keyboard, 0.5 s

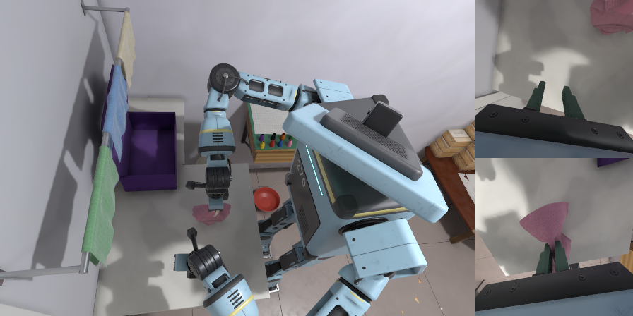R 40 964 434, 0 100 0, -11 0 99, 7. L -40 979 236, -28 93 22, 96 26 12, 34. Base. Camera 1139, 11 82 56, 99 -13 0

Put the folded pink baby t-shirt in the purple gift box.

R> a1 f18 w11 x2
